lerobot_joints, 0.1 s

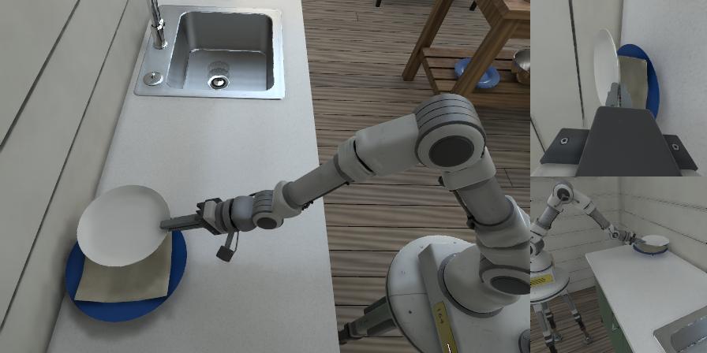R joints 24 38 17 105 -5 -25 82, 711 -104 116, 90 -5 -43, -43 2 -90, 3. Torso joints 295. Camera 528 239 835, -4 -56 -83, -100 0 4
{"j1.pos": 24.2, "j2.pos": 38.2, "j3.pos": 17.2, "j4.pos": 104.7, "j5.pos": -5.0, "j6.pos": -25.2, "j7.pos": 81.6, "grip.pos": 4, "t1.pos": 295.0}

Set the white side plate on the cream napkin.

{"j1.pos": 25.0, "j2.pos": 40.7, "j3.pos": 20.4, "j4.pos": 105.0, "j5.pos": -10.0, "j6.pos": -26.9, "j7.pos": 81.6, "grip.pos": 0, "t1.pos": 295.1}
